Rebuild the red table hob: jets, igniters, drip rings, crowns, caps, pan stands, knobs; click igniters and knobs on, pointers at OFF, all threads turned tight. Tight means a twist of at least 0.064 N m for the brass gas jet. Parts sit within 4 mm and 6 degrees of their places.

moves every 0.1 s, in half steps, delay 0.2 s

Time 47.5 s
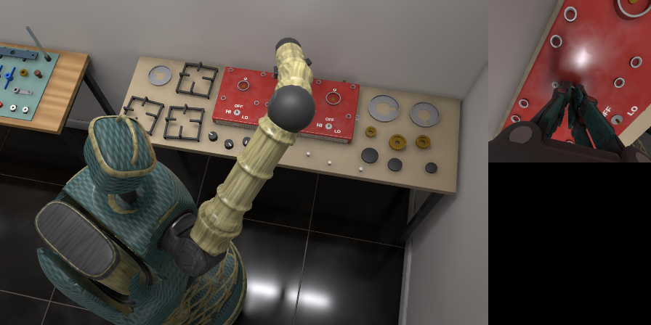C566 R506896497499600500485500401007e497764404

R500496498500608498500e416478533
R500496500500598498500
R500496500500576498500
R500496498498560498500e452494519
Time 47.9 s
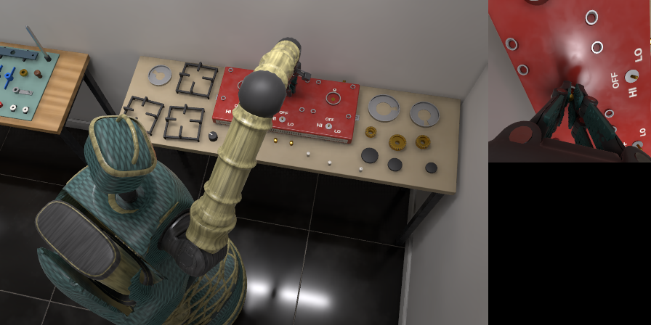C566 R505896497499600500417500445008e480760411

R500496498498554498500
R500496498500542498500
R500496498500520500500
hold
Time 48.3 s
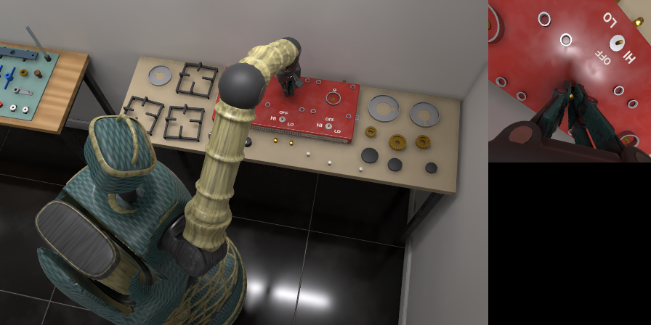C566 R505896498500600500401500487008e471759414

hold
R500496498500514498500
R500496498500526498500
R500496500500518500500
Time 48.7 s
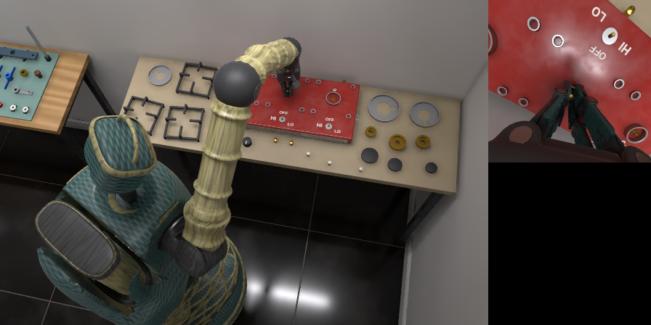C566 R505896497499600500400500494008e470759415

R500496500500506500500
hold
hold
R500496498500500500518
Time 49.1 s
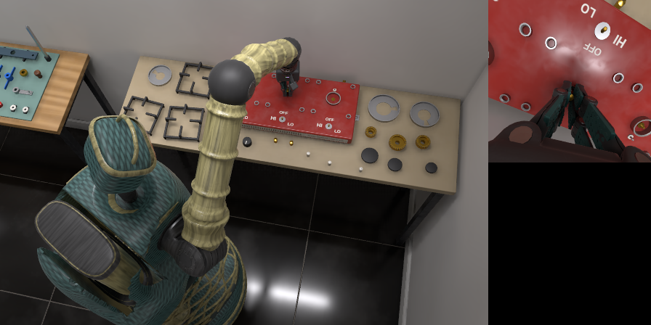C566 R505896497500600500400500505007e468759416

hold
hold
hold
hold
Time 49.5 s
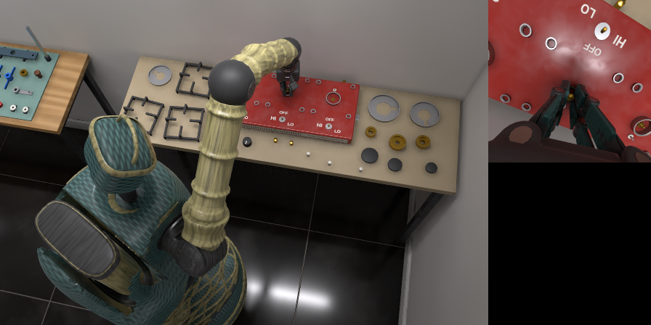C566 R506896497500600501400500505026e468759415

R500502500
hold
hold
hold
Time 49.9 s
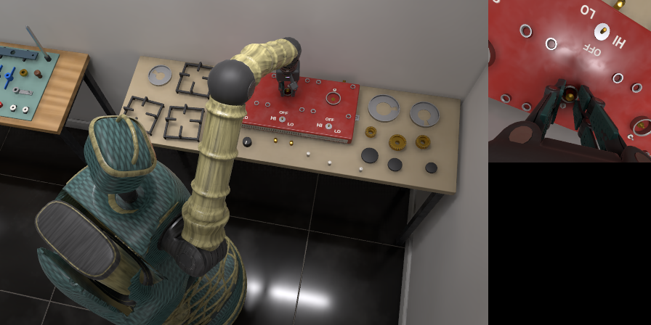C566 R505896497500600500400500505026e468759416

R500490500500498500500
R500482496500494500500
R500474490500482500500
R500470482498468500503
R500470470498446500500e539478450
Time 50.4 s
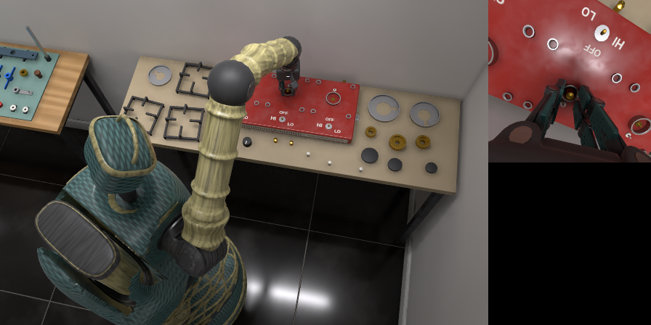C566 R506893497500600500400500501026e468757413

R501474458500426500500e559476435
R503482448500412500500e571482427
R501490444498402500504e579492423
R501496444498396502500e585500421
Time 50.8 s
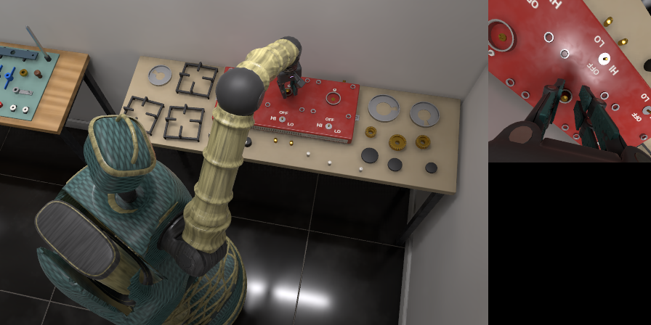C566 R506887489500600500410500456029e480752400

R501498444500396502500e587506423
R501500442500396502500e587512423
R501504442498396500503e585520425
R503508442498396500500e585530425
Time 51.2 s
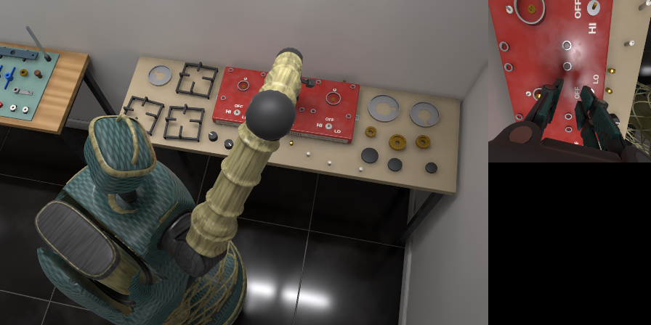C566 R506886477500600501469501405033e498753382

R503510442498396502500e583536427
R501514442498396502500e579540431
R499518444500398500500e575544435
R501524450500406500500e567546443
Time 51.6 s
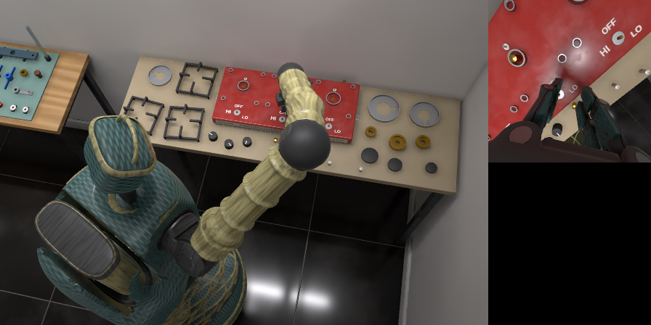C566 R507888463500600500547500412036e516760365

R501528454498418500500e557546455
R500528464498436500500
R500526476500454500500
R498518486500472500500
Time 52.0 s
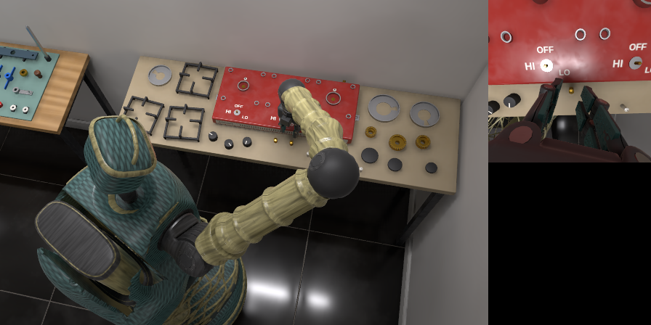C566 R507894452500600500592500461036e529770355

R498510494498488500500
R498504498
R498502500500500500500
hold
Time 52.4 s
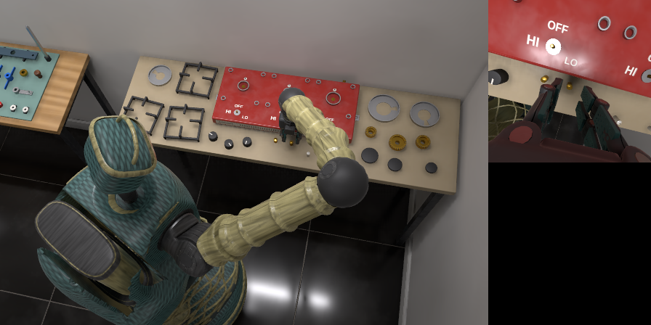C566 R507897450500600500598500479036e531772354

hold
R500516502500500500492
R500532502500500500486e510514518
R500542502
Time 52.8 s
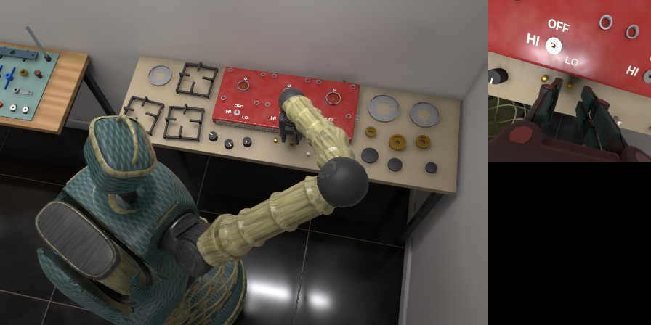C566 R507898450500600500598500479036e531772355

R500544500
R498538500
R498528500
R498516500
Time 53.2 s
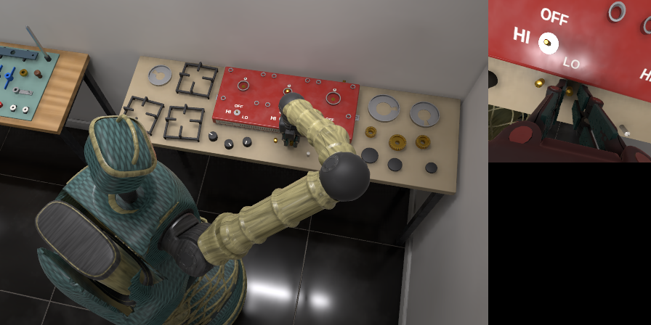C566 R507907450500600500598500479022e533775360

hold
hold
R500498500500500500487
R500500500
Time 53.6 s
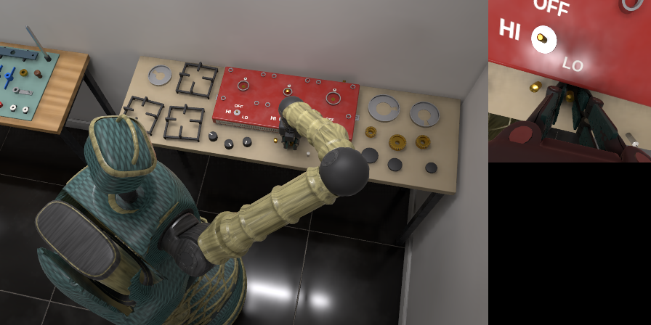C566 R507910450500600500598500479022e533776362

hold
hold
R500500500500500500497
hold
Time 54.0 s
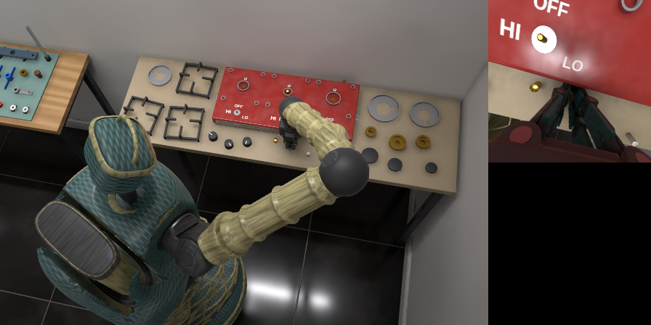C566 R507910450500600500598500479009e533776362

hold
hold
R498490500
R498480500e502498486
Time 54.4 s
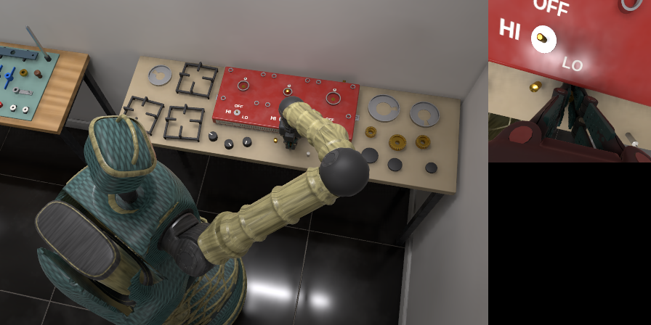C566 R507910450500600500598500479008e533776362

R500464500
R500452502500498500500
R500440502500496500500
R502432504500492500500e496490462
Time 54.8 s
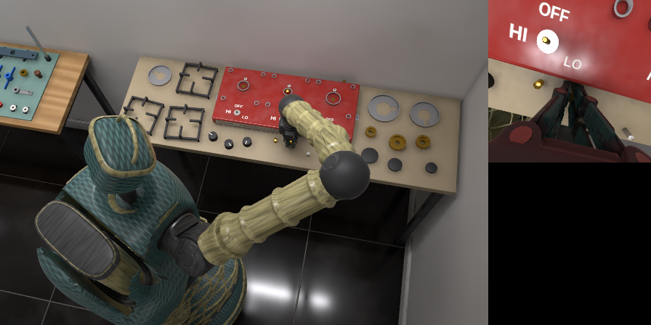C566 R507904450500600500598500479008e532774357

R510430510500480500500e504500462
R518432516500464500500e510508470
R524444524498446500500e520520482
R532456532498428500500e530534494
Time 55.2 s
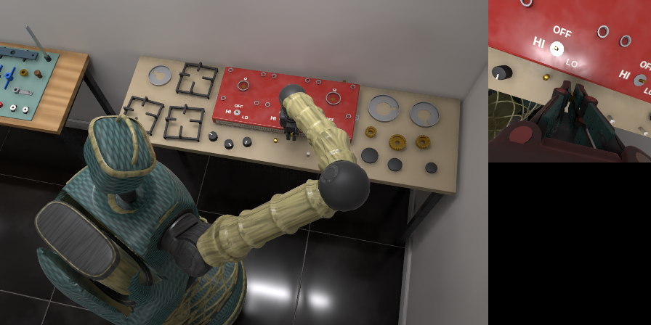C566 R509889451500600501600500491008e533773349

R538470536500414502500e534544502
R540480539500408500500e534546510
R539488541500406500500e534548516
R539492541500406500500e530546520
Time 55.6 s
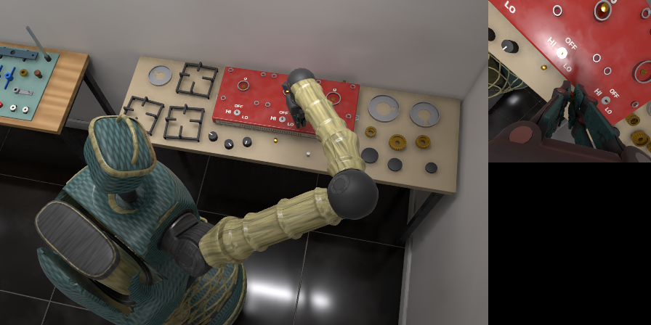C566 R516880458499600500588501547008e540782349

R541498541500406500500e528544520
R540500539502406500500e526544522
R540502539502406500500e522542522
R540504539500406500500e520542526
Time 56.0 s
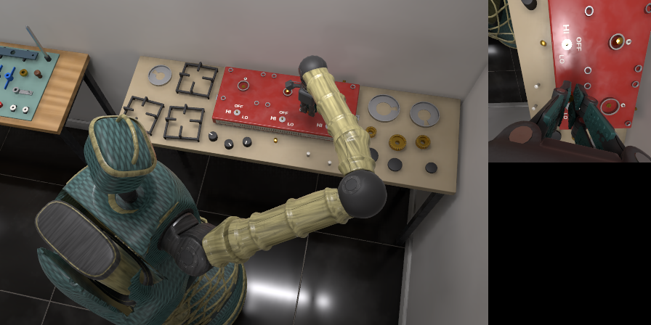C566 R525878467499600499535501594008e546792354

R539508541500406500500e518542530
R539512541502406500500e518542528
R540516539502406500500e516542526
R540522537502408498500e514542528
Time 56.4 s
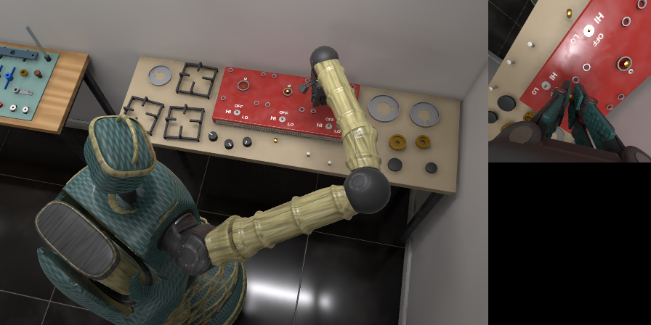C566 R534880476499600499464500593008e550801360

R538528536500410498500e512542530
R534532534500418500500e510540530
R528534530502430500500e510536524
R520532520502450500500e508530518
